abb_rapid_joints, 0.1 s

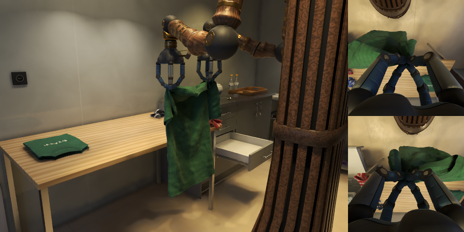R joints -15 -4 -4 118 0 -115 -27, 469 -111 1209, 0 1 -100, 70 72 0, 12, tips 0 -16 174, 12 0 172, -1 15 173, -13 0 172. L joints -75 -16 58 120 14 -110 -22, 465 204 1195, 0 1 -100, -71 70 1, 7, tips 0 14 174, 12 1 173, 0 -13 173, -13 0 173. Torso joints 829. Base. Camera -369 1047 1319, 68 -70 -22, -72 -69 0
T_ROB_R: MoveAbsJ [-15.3,-3.5,-3.7,118.3,-0.2,-114.5,-26.8], vmax, fine, tool0;
T_ROB_R: g_MoveTo 11.6;
T_ROB_R: Set_thumb [0.0,-16.1,174.0];
T_ROB_R: Set_index [11.5,-0.5,171.9];
T_ROB_R: Set_middle [-0.7,15.1,172.7];
T_ROB_R: Set_ring [-12.9,-0.1,171.8];
T_ROB_L: MoveAbsJ [-74.7,-16.4,58.2,119.8,14.4,-110.3,-21.7], vmax, fine, tool0;
T_ROB_L: g_MoveTo 6.9;
T_ROB_L: Set_thumb [0.0,13.6,173.9];
T_ROB_L: Set_index [11.7,1.4,172.7];
T_ROB_L: Set_middle [0.4,-13.0,173.1];
T_ROB_L: Set_ring [-13.4,-0.1,173.1];
Set_torso [829.5];
Set_base [0.0,0.0,0.0];

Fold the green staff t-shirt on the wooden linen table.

T_ROB_R: MoveAbsJ [-15.5,-3.5,-3.9,118.4,-0.4,-114.6,-26.5], vmax, fine, tool0;
T_ROB_R: g_MoveTo 0.0;
T_ROB_R: Set_thumb [0.0,4.4,159.8];
T_ROB_R: Set_index [-16.8,-0.4,150.1];
T_ROB_R: Set_middle [0.0,-14.2,150.7];
T_ROB_R: Set_ring [14.9,0.0,150.5];
T_ROB_L: MoveAbsJ [-74.4,-16.8,58.0,120.0,14.8,-110.1,-21.7], vmax, fine, tool0;
T_ROB_L: g_MoveTo 0.0;
T_ROB_L: Set_thumb [0.0,-7.1,158.9];
T_ROB_L: Set_index [-18.4,0.2,147.9];
T_ROB_L: Set_middle [0.2,18.4,148.3];
T_ROB_L: Set_ring [18.3,0.0,148.3];
Set_base [3.9,-9.7,0.0];
